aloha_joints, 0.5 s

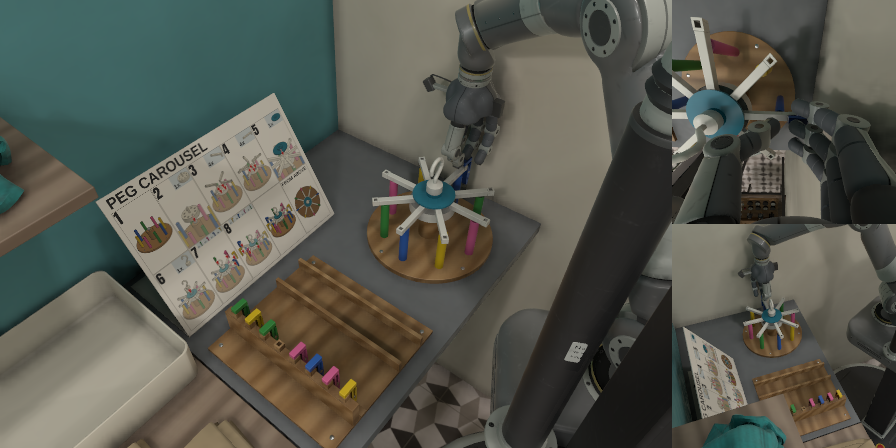R joints -44 23 -17 100 -12 68 33, 527 273 148, 1 -1 -100, 89 -45 2, 11, tips 0 -17 175, 30 18 178, 0 17 178, -30 18 178. Torso joints 679. Base. Camera -388 292 847, 68 20 -71, 24 -97 -4
[-0.771, 0.402, -0.292, 1.739, -0.207, 1.185, 0.583, 0.07, 0.000, -0.017, 0.175, 0.030, 0.018, 0.178, 0.000, 0.017, 0.178, -0.030, 0.018, 0.178, 0.679, 0.000, 0.000, 0.000]

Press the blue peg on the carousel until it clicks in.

[-0.759, 0.417, -0.283, 1.748, -0.179, 1.165, 0.573, 0.09, 0.000, -0.019, 0.175, 0.030, 0.018, 0.178, 0.000, 0.017, 0.178, -0.030, 0.017, 0.178, 0.679, 0.000, 0.000, 0.000]
